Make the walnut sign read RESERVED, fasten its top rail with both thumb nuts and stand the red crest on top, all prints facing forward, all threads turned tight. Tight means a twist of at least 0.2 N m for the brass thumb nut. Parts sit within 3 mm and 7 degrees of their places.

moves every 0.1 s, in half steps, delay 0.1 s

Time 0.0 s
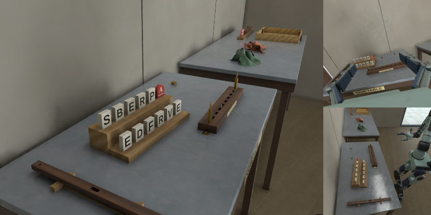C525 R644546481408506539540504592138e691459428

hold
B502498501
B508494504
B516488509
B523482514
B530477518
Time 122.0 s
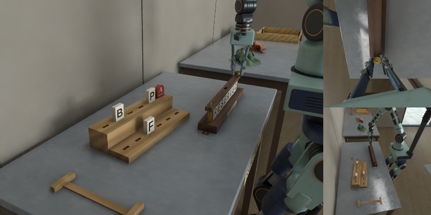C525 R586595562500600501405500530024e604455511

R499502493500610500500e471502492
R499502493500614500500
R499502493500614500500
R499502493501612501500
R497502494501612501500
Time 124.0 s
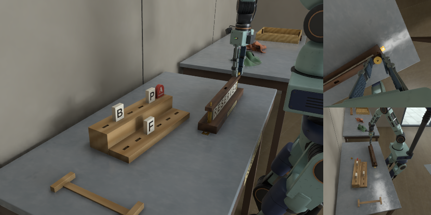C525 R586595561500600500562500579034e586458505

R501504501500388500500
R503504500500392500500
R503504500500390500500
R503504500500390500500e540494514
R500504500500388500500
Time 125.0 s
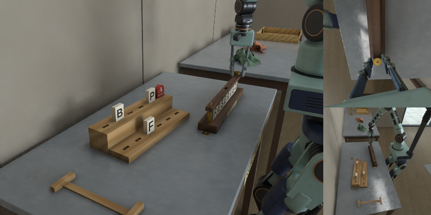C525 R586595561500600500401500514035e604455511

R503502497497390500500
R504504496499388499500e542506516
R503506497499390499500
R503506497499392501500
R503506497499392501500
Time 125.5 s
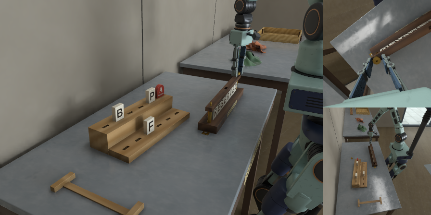C525 R586595561500600500438500421034e614456514

R503506497499390499500
R501506499500390497500
R500506500500392500500
R503506500500390500500
R506506500501390499500
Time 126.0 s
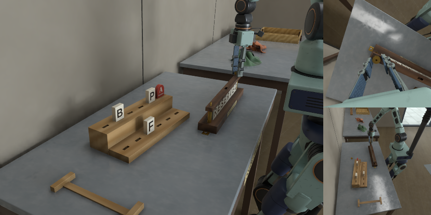C525 R586594561499600500537500407034e624458517

R503506500501390499500e539520516
R500506500499390499500
R500502503500400500500
R500500500500436500500
R501500499500478500500
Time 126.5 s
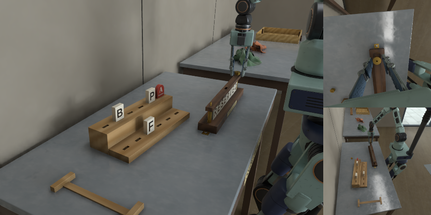C525 R586595561500600500598500479034e634463521

R500500500
hold
R500500500500502500490
R500500500500500500490
R500500500500500500490
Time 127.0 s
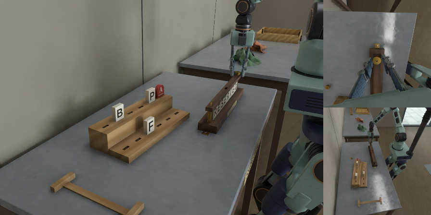C525 R586595561500600500598500482034e635464521

hold
R500500500500504500500
R501500499500542500500
R501500499500584500500
R500500500500604500490
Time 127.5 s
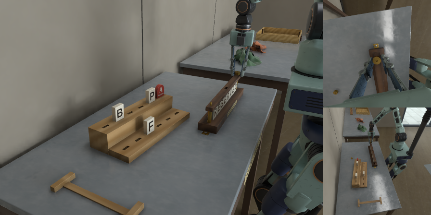C525 R586595561499600500591501459027e633463520

R503500500500610500490
R500500500500610500467
R499500499499614499500e464488490
R496500496500618500500
R489500494501616501500
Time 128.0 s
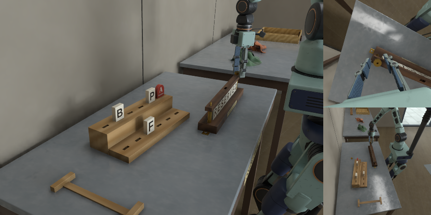C525 R588595562500600500513500401048e624459517

R477500499501614501500
R469498507503614503500
R461498514507612505500
R465498530513614505500
R494502503497502500500
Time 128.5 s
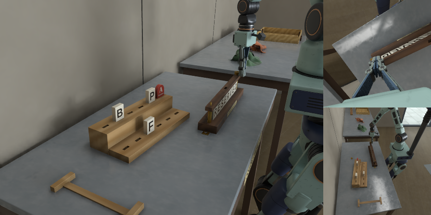C525 R590595557502600496436499423000e615456514

hold
R497502506
hold
hold
R497484506
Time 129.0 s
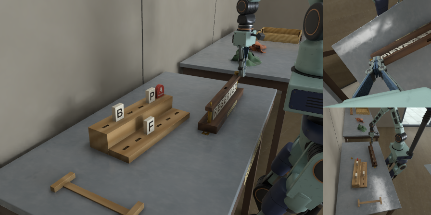C525 R590595557503600495435498424000e614456514

R498468504503494500540
R498470504503476500536
R496486504500456500500
R495496507500442500500
R494498508500430500500
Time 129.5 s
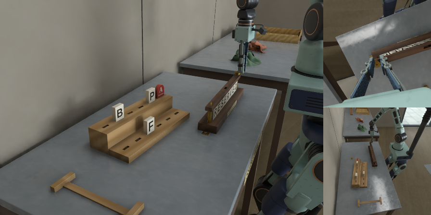C525 R589590558503600497454499411028e616453510

R493498510501418501500
R491500511500410503500
R493502510499406501500
R491502511500406500500
R490502510500406503500e533512515
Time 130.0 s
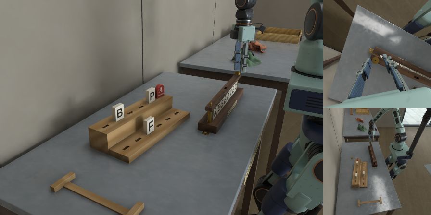C525 R587590560503600500533499406042e621455513

R491502508500406503500e540516517
R495506507499414501500
R496508504499422501500
R497510503499432501500
R500510500499446501500
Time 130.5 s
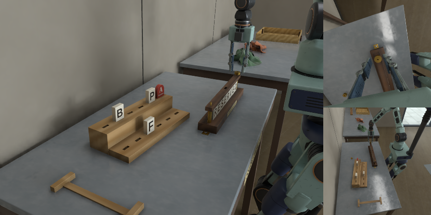C525 R585591562501600501591500459042e630459517

R500512500499460501500
R500512500500474500500
R500508500500486500500
hold
hold
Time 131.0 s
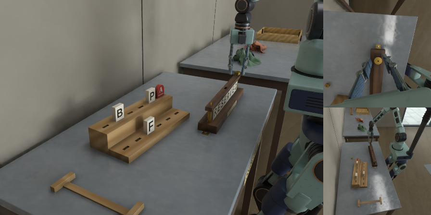C525 R585594562500600501599500486042e633462520

R500500500
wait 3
R503500497499500499494
R504500496499500499460
R503500497499500499460
hold
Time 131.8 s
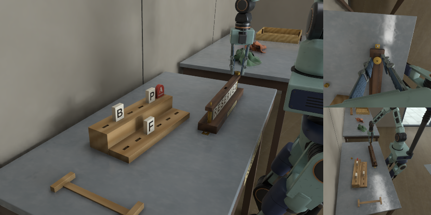C525 R586594562500600500599500486027e633462520

hold
R500500500500508500500
R500500500500546500500
R500500500500588500500
R500500500501606501500
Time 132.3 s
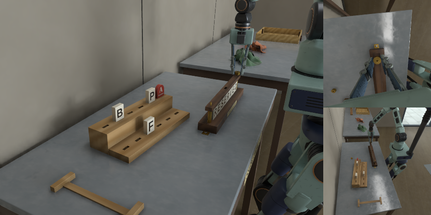C525 R586594562500600500593499462026e632461520

R500500500503608500500
R500500500501610499500
R500500500501610499500
R500500500501610499500e468490489
R500500500501608499500
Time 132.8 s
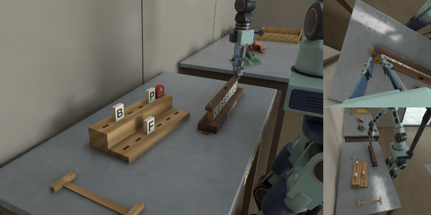C525 R586594562500600499515499401026e621457516

R500500500503608500500
R500500500503610500500
R500498500501610499500
R500498500501608499500
R500498500501608499500
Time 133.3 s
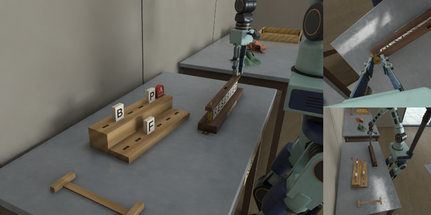C525 R586594562500600499423499437026e612456513

R500498500501610499500
R500498500501608499500
R501498501501608499500
R501498501501610499500
R501498501503610497500e469500487
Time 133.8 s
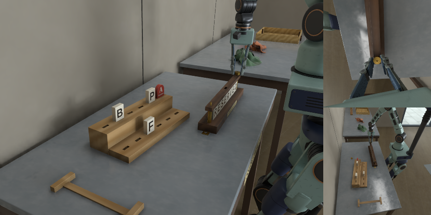C525 R586594562499600499407500536026e603455510

R501498501503608497500
R501498501501610499500
R503498500501608499500
R503498500503610500500
R503498500503610500500
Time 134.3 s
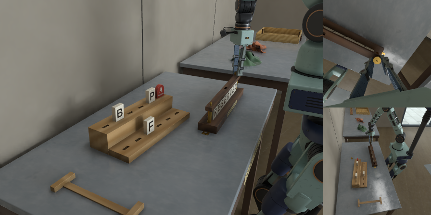C525 R586594562500600499484501599026e594456508

R501498499501606499500
R501496499501606499500
R501496499501600499500
R501496499500562497500
R501496499500522497500
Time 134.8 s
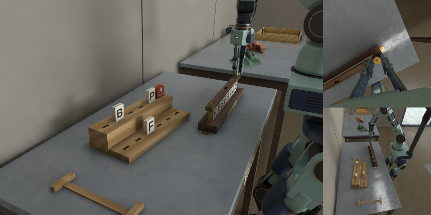C525 R586594562499600500572501570026e584458504

hold
hold
R501496499500500500510
R501496499500500500508
hold
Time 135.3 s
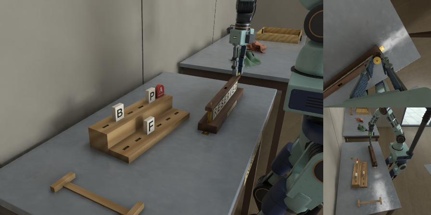C525 R586594562500600500575500566028e583459504

hold
R500502500500476500500
R500502500500434500500e528492510
R500500500499406499500
R500500500499400499500
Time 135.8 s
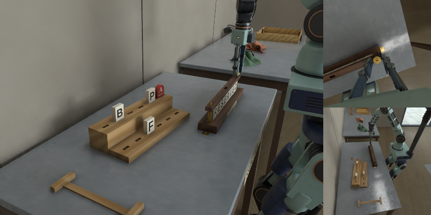C525 R586594562500600500549500587034e586458505

R500500500499398501500
R500500500499398501500
R500500500499396501500
R500500500497398500500
R500500500499400499500
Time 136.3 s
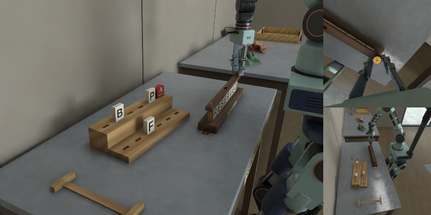C525 R586594562500600500454500589034e594456507

R500500500500400500500
R500500500499398501500e539498513
R500500500497396500500
R500500500497398500500
R499502499499398501500
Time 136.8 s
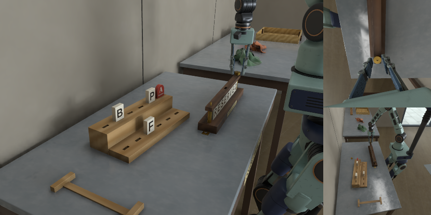C525 R586594562501600500401501512034e603455510

R500502500500398500500
R501500501500398500500
R500500500499420501500
R500500500499464501500
R500500500500492500500
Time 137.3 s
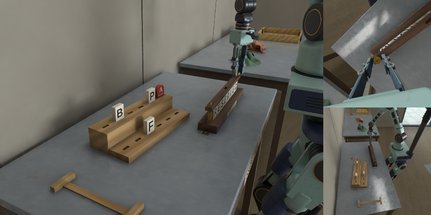C525 R586594562500600500425500434034e611455513

hold
hold
hold
R500500500500500500466
hold
hold
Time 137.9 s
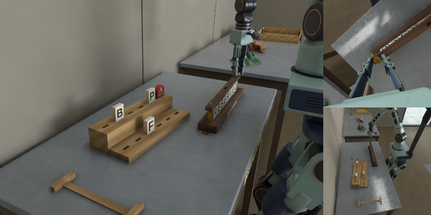C525 R586594562500600500426500433030e611455513

hold
hold
hold
R500500500500526500500
R500500500500570500500
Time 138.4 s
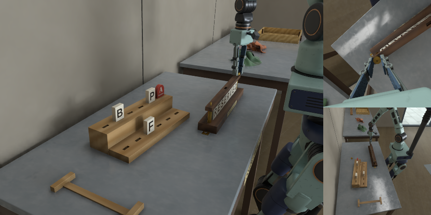C525 R586594562500600500424500435026e611455513

R500500500501600499500e475498493
R500500500501606499500
R501500501501610499500
R501500501501608499500
R501500501501596499500
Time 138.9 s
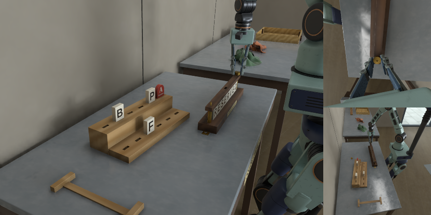C525 R586594562500600499403500523025e604455511

R501500501501576499500
R501498501501558499500
R501498501501554499500
R503498500503542500500
R503498500503520500500
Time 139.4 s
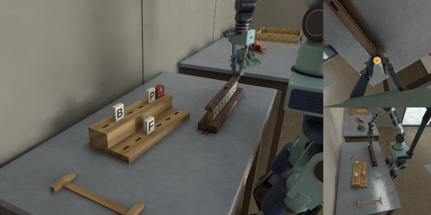C525 R586594562500600499437501578025e598455509

R501498501500504500500
hold
hold
R503498500501518499500
R503498500501538499500
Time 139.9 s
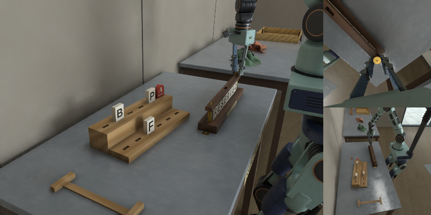C525 R586594562500600500442500582025e597455509

R503498500500544500500
R501498499500542500500
R500498500501526499500
hold
hold
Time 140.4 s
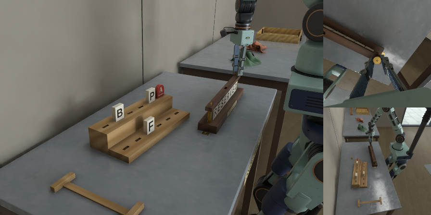C525 R586594562500600500472500596025e594456507

R503498500500500500500
hold
R503498500500510500500
R501498499500530500500
R501498499500542500500
R501498499500544500500
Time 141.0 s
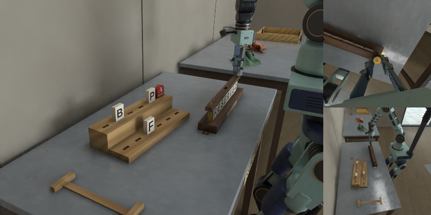C525 R586594562500600500486500599025e593456507

R501498499501534499500
R501498499501518499500
hold
hold
R501498499500518500500
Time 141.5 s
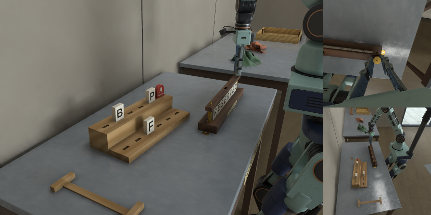C525 R586594562500600500507500600025e590456506

R501498499500538500500
R501498499500546500500
R501498499500544500500
R501498499501526499500
R501498499501510499500
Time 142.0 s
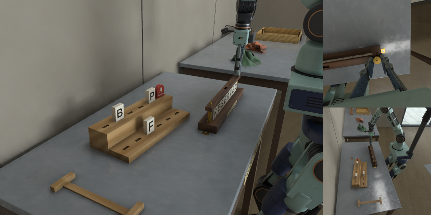C525 R586594562500600500538500592025e587457506

hold
hold
R500498500500520500500e500500500
R500498500500540500500
R500498500500548500500
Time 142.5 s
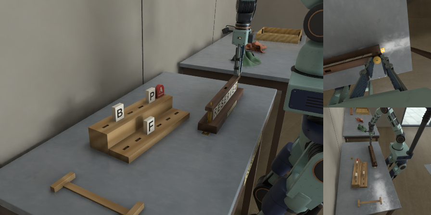C525 R586594562500600500549500587026e587457505

R500498500500544500500
R500498500500528500500
hold
hold
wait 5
R501498499500518500500
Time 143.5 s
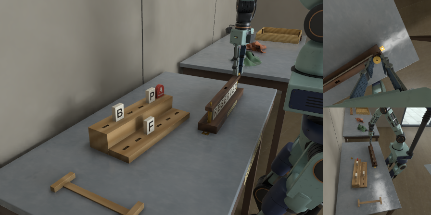C525 R586594562500600499569500572026e584458504

R501498499501538499500
R500498500501546499500
R499498501500542500500
R500498503501526501500
hold
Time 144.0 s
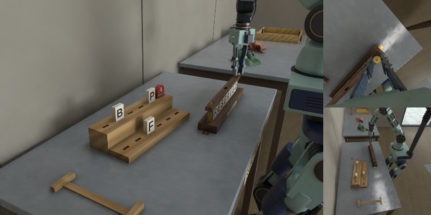C525 R586594561500600499587500549025e581459503

R501498501501504499500
hold
hold
R501498501500502500520
hold
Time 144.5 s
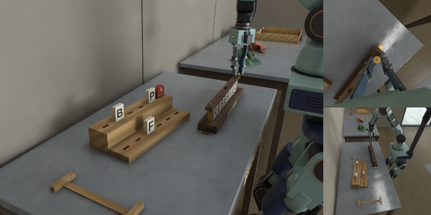C525 R586594561500600500589500545024e580459503

R500498500
hold
R499496499500500500505
R500476500
R496454498500494500500
